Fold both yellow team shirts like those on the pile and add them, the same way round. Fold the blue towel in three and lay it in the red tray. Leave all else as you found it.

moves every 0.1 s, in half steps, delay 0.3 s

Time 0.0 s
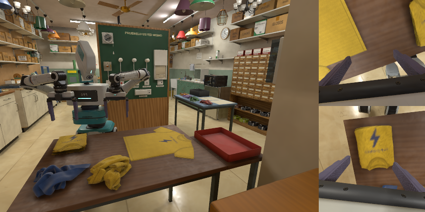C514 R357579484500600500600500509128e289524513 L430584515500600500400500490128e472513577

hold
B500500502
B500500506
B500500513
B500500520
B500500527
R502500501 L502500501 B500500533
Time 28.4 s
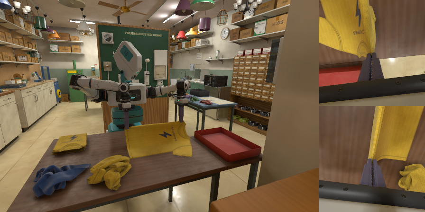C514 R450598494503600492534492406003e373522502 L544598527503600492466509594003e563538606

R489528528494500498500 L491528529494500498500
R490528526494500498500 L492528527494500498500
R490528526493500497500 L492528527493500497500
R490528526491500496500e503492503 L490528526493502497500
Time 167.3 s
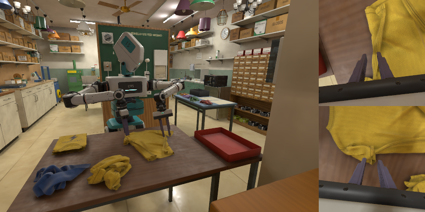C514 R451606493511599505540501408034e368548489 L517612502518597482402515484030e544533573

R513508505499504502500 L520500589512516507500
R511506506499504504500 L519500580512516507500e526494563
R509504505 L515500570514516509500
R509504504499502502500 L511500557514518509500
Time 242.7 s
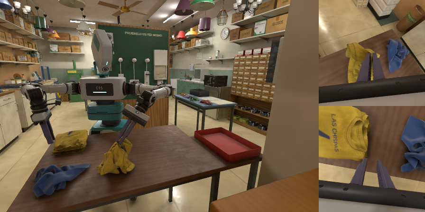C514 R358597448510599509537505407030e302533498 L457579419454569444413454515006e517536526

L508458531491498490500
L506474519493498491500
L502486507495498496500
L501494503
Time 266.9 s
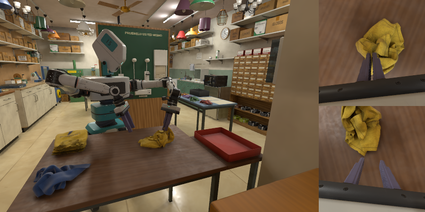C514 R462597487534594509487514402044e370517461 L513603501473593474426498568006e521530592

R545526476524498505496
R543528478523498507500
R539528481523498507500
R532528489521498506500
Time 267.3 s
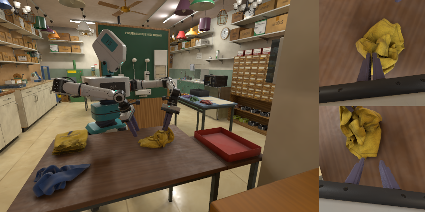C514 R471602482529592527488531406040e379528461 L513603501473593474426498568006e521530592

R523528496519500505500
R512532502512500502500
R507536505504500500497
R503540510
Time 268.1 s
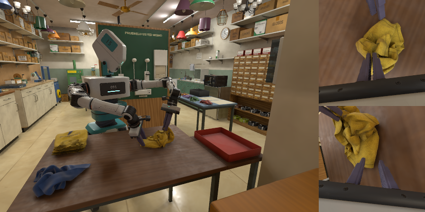C514 R480616481523585547488551415038e393544466 L513603501473593474427498568006e521530592

R501504520
R504500523
R504500523
R504500518
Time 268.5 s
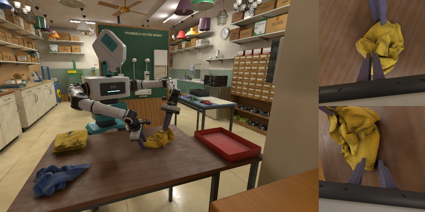C514 R480620484523585547488550414037e393546466 L513603501473593474427498568006e521530592

R501500513
hold
hold
hold
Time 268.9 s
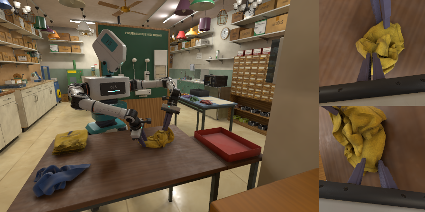C514 R481620489523585547488550414037e393545466 L513603501473593474427498568006e521530592

R501502498500500500490
R500502496500500500490
R500504494500500500490
R500504494500500500490
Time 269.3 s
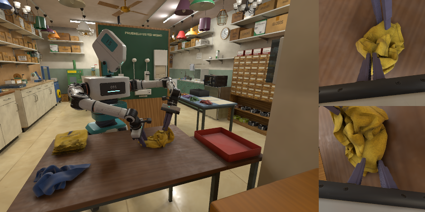C514 R481620489523585547488550414037e393545466 L513603501473593474427498568006e521530592

R500504496500500500490
R498504495500500500491
R498504493
R500504494500500500495
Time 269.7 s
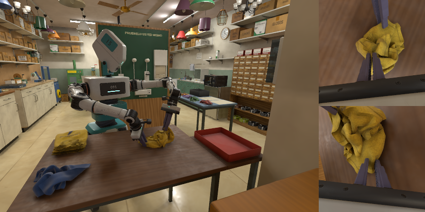C514 R481621488523585547488550414017e393546466 L513603501473593474427498568006e521530592

R500504494500500500495
R500504496
R499502497
hold
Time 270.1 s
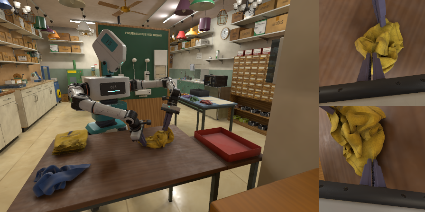C514 R481622487523585547488550414004e393547467 L513603501473593474426498568006e521530592

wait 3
R498492495
R493480491
R486468486
R481462482
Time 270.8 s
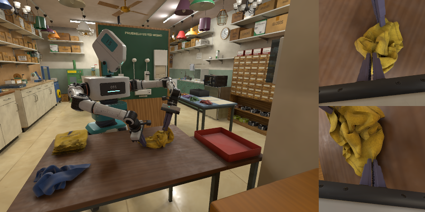C514 R480622486523585547488550414004e393547467 L513603501473593474426498568006e521530592

R480464480
R478468479
R472480479496496499500e475476486
R466490477491490496500e469478486
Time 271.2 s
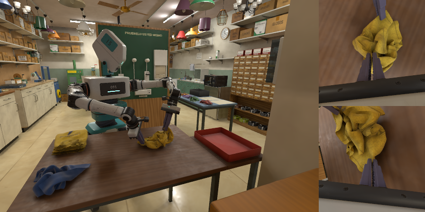C514 R477614482523585547488550414004e388542464 L513603501473593473427498568006e521530592

R459492474489488496500
R453494472489488496500
R448496468487488495500
R446496467489488496500
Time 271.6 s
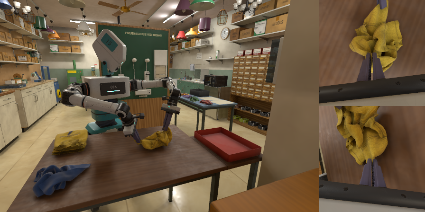C514 R469611477523587543493546411004e381538461 L513603501473593473427498568006e521530592

R447496470489488496500
R448496472489488496500
R452498474489488496500
R458500476489488496500 L504500501501500498490
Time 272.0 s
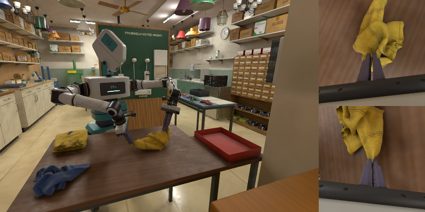C514 R458610470523590537503537407004e370536457 L512603501473592473427498568006e521530592

R470500482489488496500
R483498489489490496500
R493500495492494499500
R499500497
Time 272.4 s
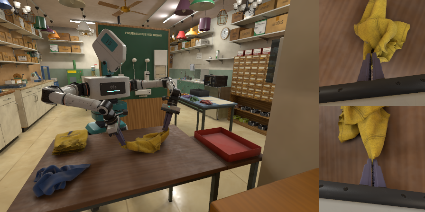C514 R450610466524592531513529405004e360534456 L513603501473593474427498568005e521530592

hold
hold
hold
hold
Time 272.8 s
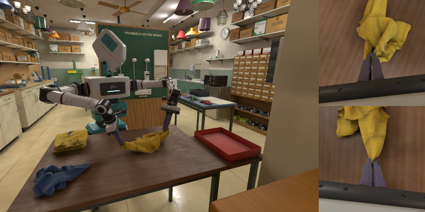C514 R449610465524593528516525405004e360534456 L513603501473593474427498568004e521530592

L500504500500500500510
L502508501500500500513
L504512501
R500500500501500498500 L506514502500498500521
L506512502
L503506503500498500505
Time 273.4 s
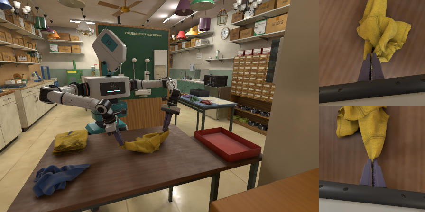C514 R449610465524593528515525405004e360534456 L513603501473593474427498568004e521531592

R499502502 L501490503503492499500
L499470504504484495505
R498500499 L494448504505480493500
L493438508506480496505
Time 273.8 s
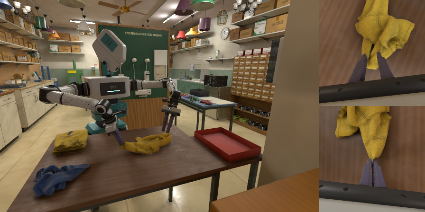C514 R449610465525593529516526405004e359534456 L514606501474593473425498566030e522531593

L493442508506480496500e493458506
L491456507506478496500
R500500500499500497500 L486472503506478496500
R500500500500500496500 L482488502503478497500
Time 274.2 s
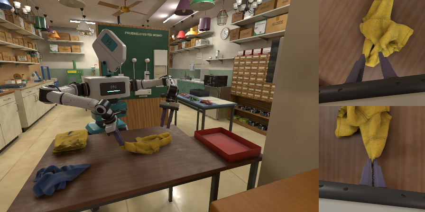C514 R449610465525593529516526405004e359534456 L513594502481595473416499555040e521523595

R500502500500500494500 L477494500501478496500
R499502497500500494500 L471496498501478496503
R499502497500500494500 L463496495503478497500
R498502499501498492500 L460496493503478497500
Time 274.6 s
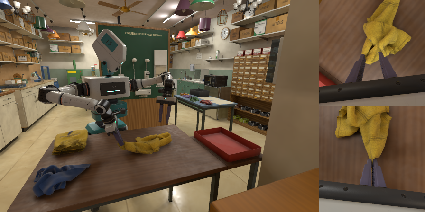C514 R449610465527592529516525405004e357534456 L510589503489596474408500540040e520518596

R496504499501500492500 L455496494501478496500e485472482
R497504497500500494500e485498501 L453494493501478496500
R495504496500500494500 L452496491503478499500
R497502497502500494500 L452498491503478499500
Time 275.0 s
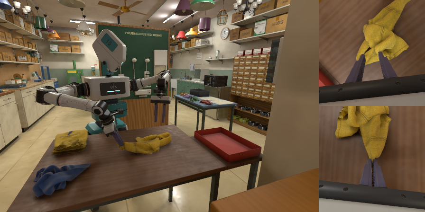C514 R448611464531590529518525405004e353536456 L502588502496597474403503523040e517513592

R496504499502500494500 L452498491501478496500
R496504499500500494500 L456498492501478496500
R494504498500500494500 L460498493501478496500e474472467
R497502497500500494500 L462498492501476498500
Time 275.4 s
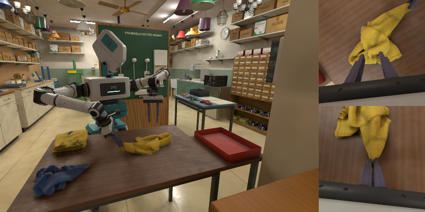C514 R448611464535589530519525405004e351536456 L491588500503597475400505507043e513509586

R498502499500500494500 L468498494503476499500
R498504499500500494500 L474498496503478497503
R499502497500500494500 L482498497501478496500
R501500498500500494500 L490500498501480496500
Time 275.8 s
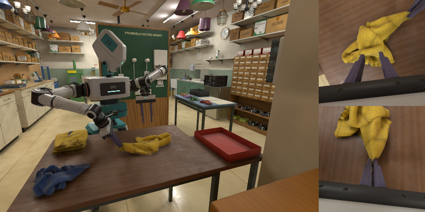C514 R447612463539587530520524405004e348537456 L483587499509597477401507491043e509504580

R500500500 L496500499501488498500
hold
hold
hold
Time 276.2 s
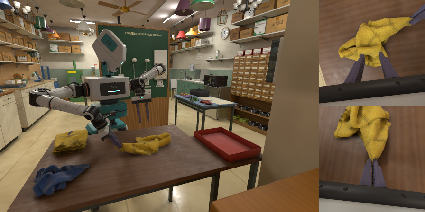C514 R447612463544585530521523405004e345539456 L479587498515597481404510474046e504501574

hold
L499504502505508493500
L497510501509514486497
L494518500510518485500
L489526500510518485500
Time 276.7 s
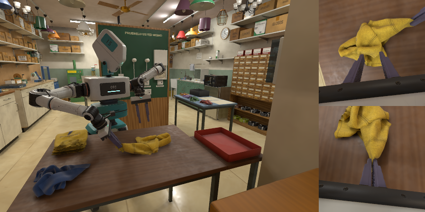C514 R447612463544585530521523405004e345539456 L479587498516597481404511474046e503501574

L487534501510518485500e471500463
L485538499510518485500
L484540498508518484500
L485542499508518484496
